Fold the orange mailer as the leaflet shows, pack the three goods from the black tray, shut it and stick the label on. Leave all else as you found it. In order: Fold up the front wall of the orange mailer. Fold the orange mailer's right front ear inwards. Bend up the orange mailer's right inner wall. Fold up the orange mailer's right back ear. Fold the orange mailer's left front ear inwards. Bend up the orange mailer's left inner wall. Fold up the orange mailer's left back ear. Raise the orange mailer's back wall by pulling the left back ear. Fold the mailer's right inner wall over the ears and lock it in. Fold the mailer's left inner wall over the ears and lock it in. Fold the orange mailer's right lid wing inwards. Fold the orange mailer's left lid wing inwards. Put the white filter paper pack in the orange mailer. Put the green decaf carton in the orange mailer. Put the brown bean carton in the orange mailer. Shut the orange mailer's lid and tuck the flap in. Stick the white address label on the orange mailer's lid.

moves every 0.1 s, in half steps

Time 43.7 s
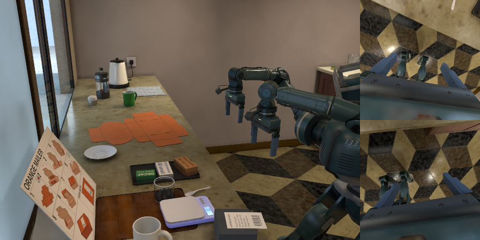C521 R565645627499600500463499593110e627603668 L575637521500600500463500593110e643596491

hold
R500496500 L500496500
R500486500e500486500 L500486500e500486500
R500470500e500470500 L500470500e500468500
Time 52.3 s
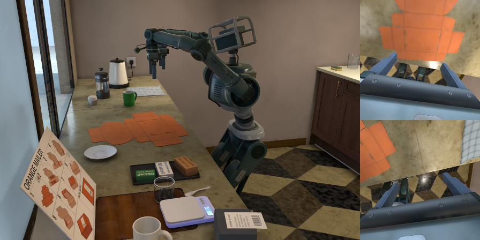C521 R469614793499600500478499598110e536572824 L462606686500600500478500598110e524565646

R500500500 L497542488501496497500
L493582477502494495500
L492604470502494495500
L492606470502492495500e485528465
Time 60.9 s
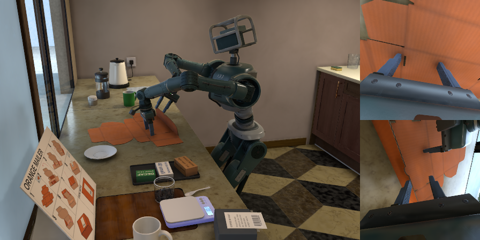C521 R467659701446581479424442471045e482603785 L457681668511599505462500592090e509599627

R445548478493500517500
R454558482494500514500
R462554485494500516500
R472552489495500513500
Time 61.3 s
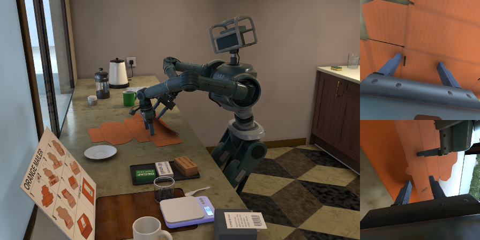C521 R461666698436573475432432474045e481608783 L457681668511599505462500592090e509599627

R474558493
R473562500
R474560501502502499500
R481552502503502496486
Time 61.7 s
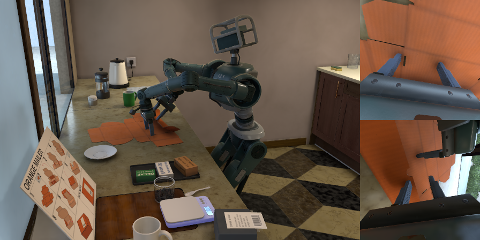C521 R460668697435571474434429474044e480611782 L457681668510599504462500592090e509599627

R506528513503504488500
R535498525503506479500e507482519
R547466533500506473500e514464533
R547450533496506469470
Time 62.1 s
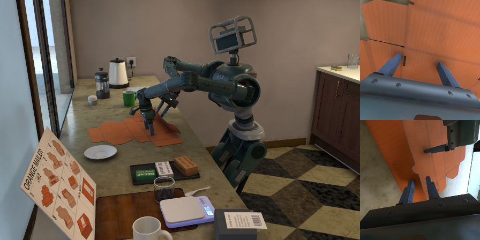C521 R468664702446580476423441476026e481607786 L457681668512599505462500592090e509599627

R527452538495508467500
R511460546493510468500
R504472554492510466500
R503482556491510467500
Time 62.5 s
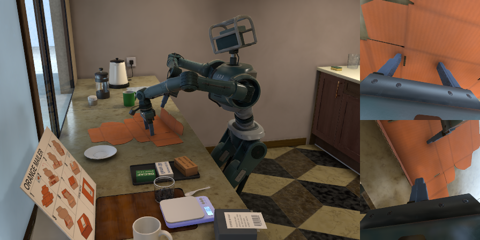C521 R472657711462589475411457483000e487604799 L457681668512599505462500592090e509599627

R507494556491510467500
R514502556491508467500
R517504558491508467500
R518504560491508467500
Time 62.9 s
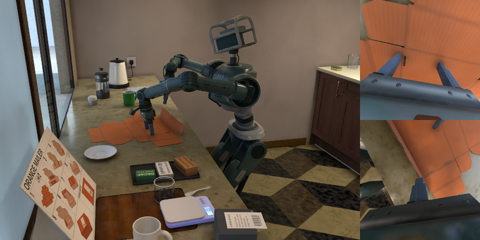C521 R475656723482593469403478491000e496608814 L457681668512599505462500592090e509599627

R521504561489508468500
R522504558490508469500
R513502536495504480500
R502502513498502492500
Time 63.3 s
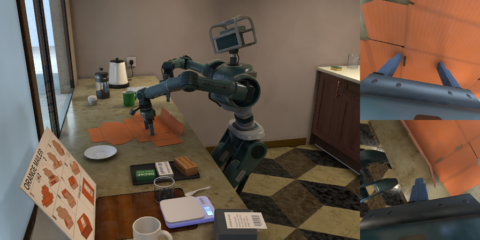C521 R480656734499593463400498497000e506612824 L457681668512599505462500592090e509599627

hold
hold
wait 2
R493504499
R490506498
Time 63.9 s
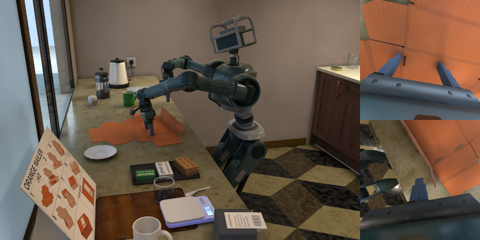C521 R480656734499593463400498497000e506612824 L457681668512599505462500592090e509599627

hold
hold
hold
R486534507
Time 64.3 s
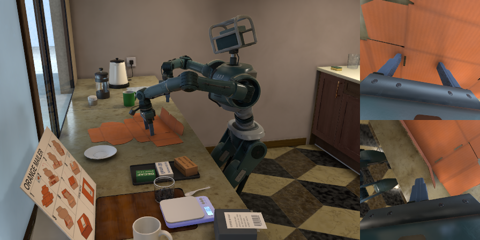C521 R479657734499593463400497497000e506612824 L457681668512599505462500592090e509599627

R476568514500498500500e504518505
R479588512e504520505
R487584504501500497500
R478556500504504489500
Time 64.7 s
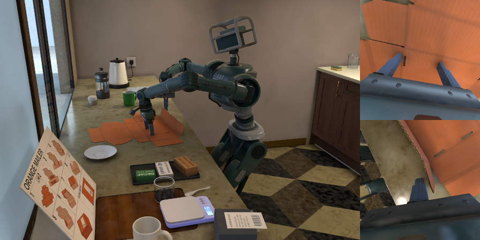C521 R476673736500593464400499497000e506617825 L457681668512599505462500592090e509599627

R462522499507508483500
R454504498507510479500
R454502496507510479500
R456502488506514484500
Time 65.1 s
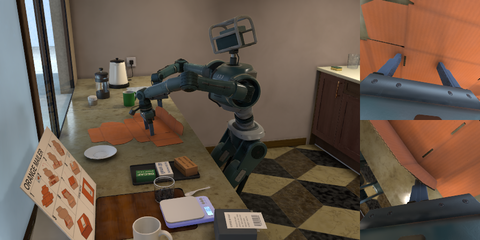C521 R469674736510594467401512503000e499617818 L457681668512599505462500592090e509599627

R460502482504518489500
R461502479503520492500
R463502478504520494500
R470502475504518494500
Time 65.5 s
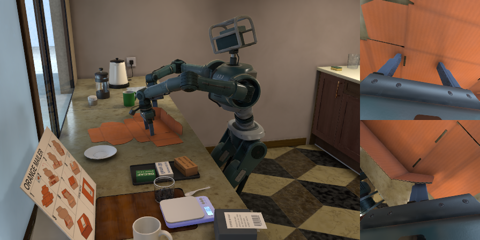C521 R461674731512594468404519518000e494617812 L457681668512599505462500592090e509599627

R476502469502518495500e479492470
R481504465502520495500
R485504465503520492500
R493504463503520492500
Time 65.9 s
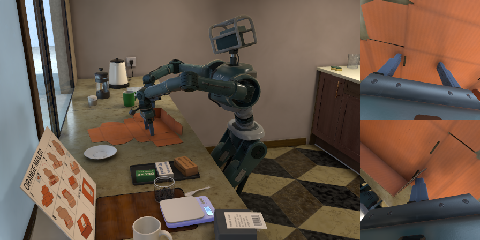C521 R458674725513594468408523532000e490616806 L457681668512599505462500592090e509599627

R502504463501520493500
R507504463502520495500
R508502465504518494500
R514502469503518492500
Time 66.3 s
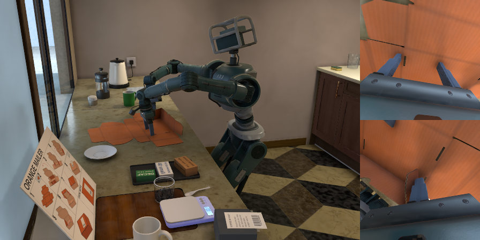C521 R460674718512594468414526543000e487615801 L457681668512599505462500592090e509599627

R520504477501520493500
R523504480501520493500
R524504481504518494500e498492496
R522504485503518492500e498490496
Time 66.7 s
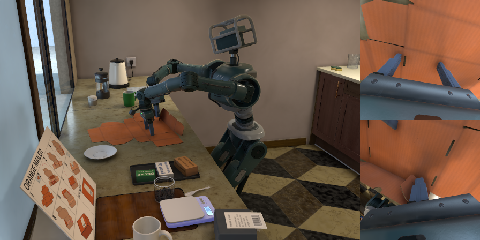C521 R466674713512594468423529557000e486615800 L457681668512599505462500592090e509599627

R516502492503520492500e501492502
R516502497503520492500e503496505
R514504497502518495500e503498505
R510504497500510496500e502496499
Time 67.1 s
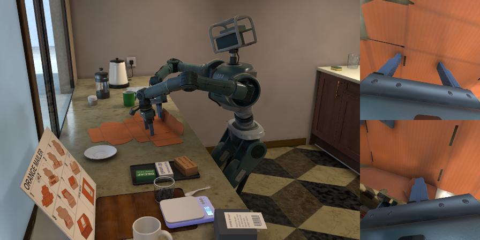C521 R470674712512594468433531567000e486613800 L457681668512599505462500592090e509599627

R498502501e501500502
R466500512501500497500e500502500
R433500531502502499500
R431500556508512498500
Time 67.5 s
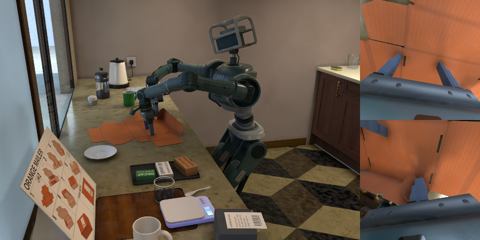C521 R462673717512594468435531569000e487613800 L457681668512599505462500592090e509599627

R445496574513522496540
R445496578516528497540
R436496574519530498540
R426502572521528501535e503484501
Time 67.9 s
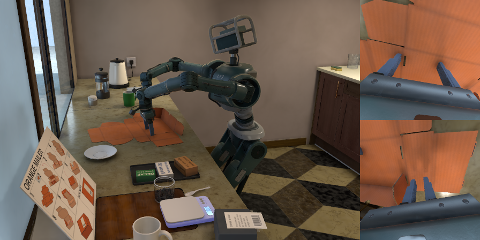C521 R450672733508597478451523584024e489612805 L457681668512599505462500592090e509599627

R424510572521524503500e496486491
R424520572520520504500e496494491
R430532567520516504500
R455538540512510503500
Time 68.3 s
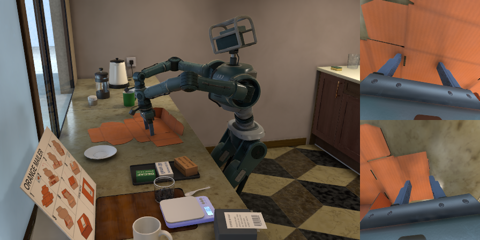C521 R436676748504599491463510592045e488611803 L457681668512599505462500592090e509599627

R483538511
R496526495
hold
hold
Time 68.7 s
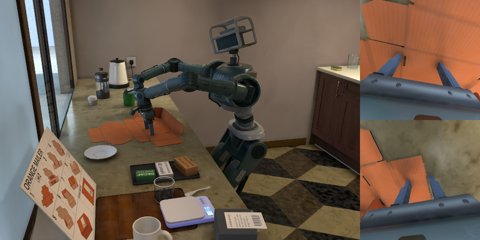C521 R435680748503600491463509593046e487613802 L457681668512599505462500592090e509599627

hold
R501506488
R506506479
R505506478
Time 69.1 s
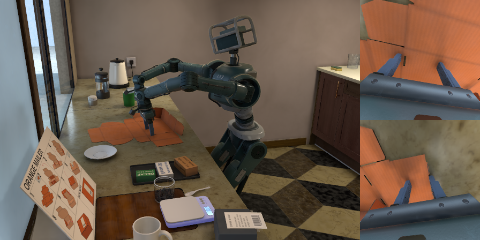C521 R436680746503600492464508593046e487613801 L457681668512599505462500592090e509599627

R503504483
R503494483
R503482483
R505468478
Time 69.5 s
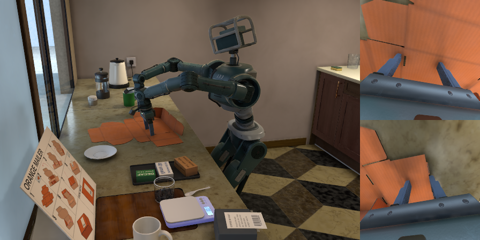C521 R436677746502600493464507593046e487612801 L457681668512599505462500592090e509599627

R507460472492498497500
R511454463488498495500
R516452455486498494500
R519458444486500494500e497480490
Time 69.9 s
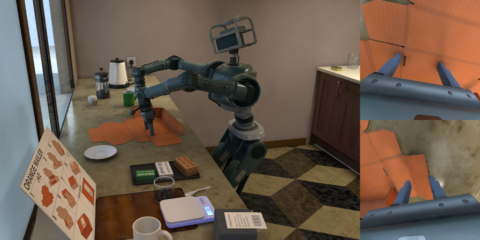C521 R438667742503599489464512592046e487609801 L457681668512599505462500592090e509599627

R521470439488498493500
R521486434488498493500
R523500433488498493500
R521514434488500495500
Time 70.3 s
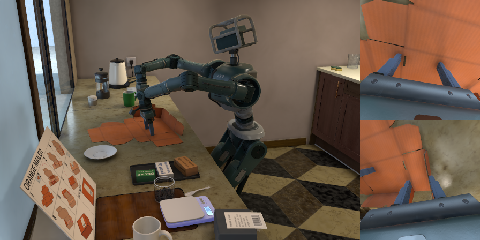C521 R442661730507598482464519591045e486606797 L457681668511599505462500592090e509599627

R520528437488500495500
R518542445488500495500
R515552453488498495500
R509560464488500495500e494524492
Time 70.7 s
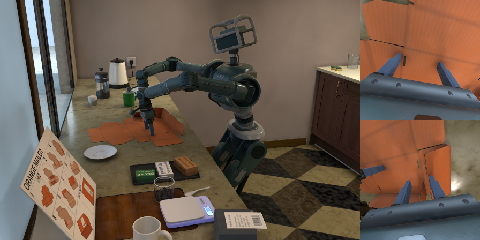C521 R448668717510596474464528589045e484610793 L457681668511599505462500592090e509599627

R505562478491500495500e496526495
R500546487
R491524491
R470490488503500501500
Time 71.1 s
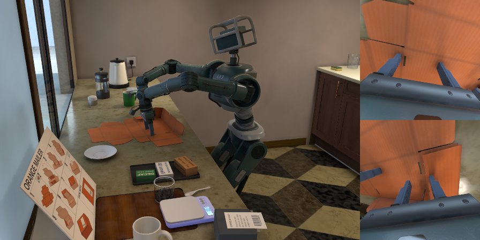C521 R448675715511595471465531588045e483613792 L457681668511599505462500592090e509599627

R447464483508500503500
R428466484512500505500
R416488492513500505500
R410504508516500506500
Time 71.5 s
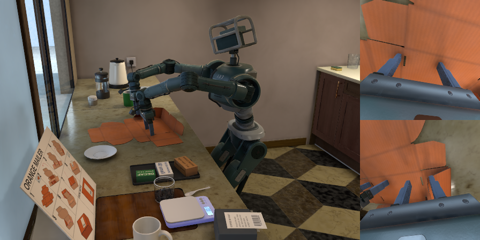C521 R433669713508598480464522591045e479611780 L457681668512599505462500592090e509599627

R412512520516500506500e491502431
R426534531515500508500e493506448
R443554534515500508500e495518462
R468556522e494526478
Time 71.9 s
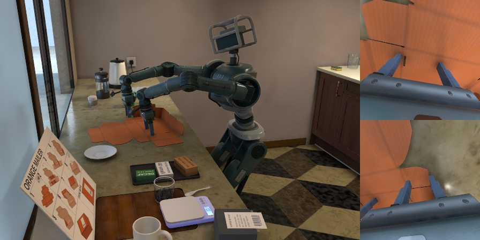C521 R420676719504599491463510592045e478613768 L457681668512599505462500592090e509599627

R487546504
R496526495
R496512497
hold
hold
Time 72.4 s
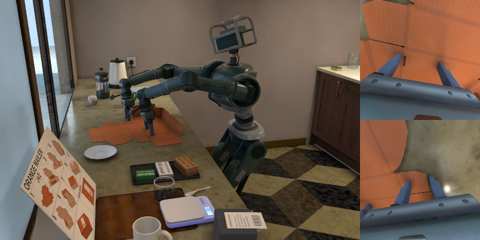C521 R419680719503600491463510593045e478616767 L457681668511599505462500592090e509599627

R498506492
R502506486
R503506483
R500504487
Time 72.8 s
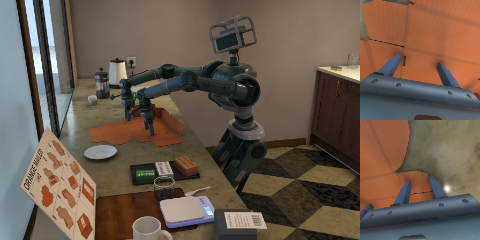C521 R420680718503600492464509593046e478616766 L457681668512599505462500592090e509599627

R500494487
R502482486
R503468483
R505462478494500496500
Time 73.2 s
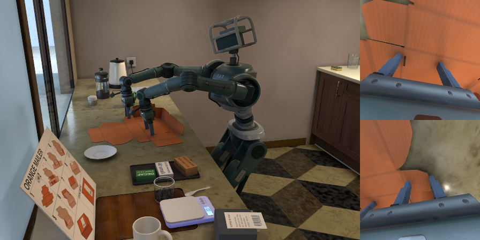C521 R420675717502600492464508593046e478614766 L457681668512599505462500592090e509599627

R510456466491500495500
R514452455488498495500
R518458445488498493500
R521470439488498493500
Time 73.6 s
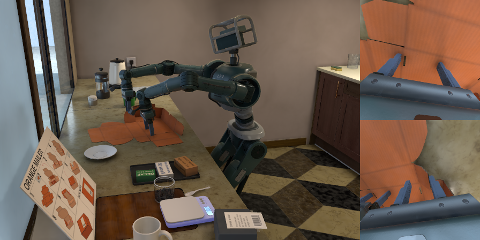C521 R423665711505599487464514592046e478610764 L457681668511599505462500592090e509599627

R521486434486500494500e502490481
R523500433483500493500
R521516434482498491500
R521530439482498491500
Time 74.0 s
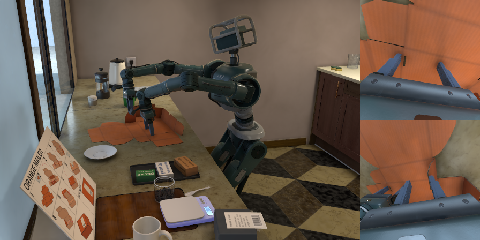C521 R428661698509597477464525590045e478609760 L457681668511599505462500592090e509599627

R518544445483500493500
R514554455485502492500
R508562470486500494500
R506556475486500494500
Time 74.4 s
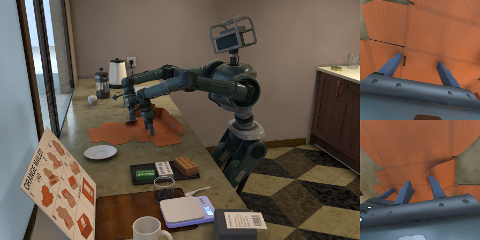C521 R432671688513593465465537586045e478616758 L457681668512599505462500592090e509599627

R501544484
hold
R494478510
R492438524503500501500e500456522
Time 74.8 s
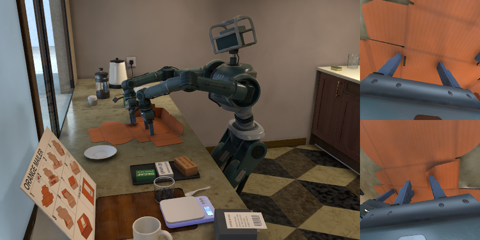C521 R432671688514592463466539585045e478619759 L457681668512599505462500592090e509599627

R493410532511500504500
R506414530516500506540 L503530501502502499460
R532456525519502511540 L513504498505502502460
R559502520519502517540 L522474496510502506460
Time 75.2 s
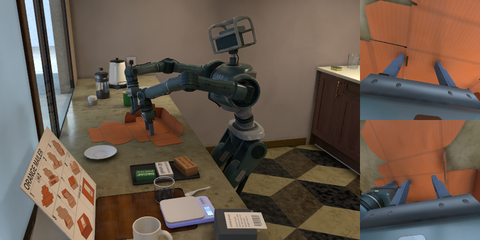C521 R436658694508596474465527590062e478607765 L459680667510599506463498593072e510598625

R578536518519502522533 L537442498512500512463
R583548520520502523500e508472540 L547420491513498518460
R577568521522502523500 L557424485511498519460
R563582520521502521500 L565434484510498520460e578442436
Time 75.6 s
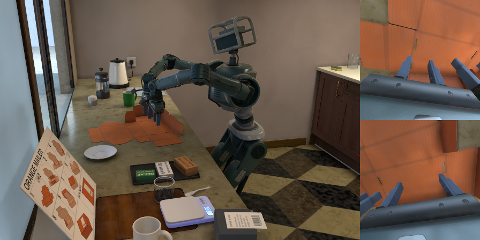C521 R452669698490599489463506593090e480602774 L469665665497599515463486592036e522587612

R545588516512500516500 L575450486509498518460e582450440
R528584507504500509500 L583464488509498518500
R512562501 L590480494509498518500
R505538497 L593492499511498517500e577510438
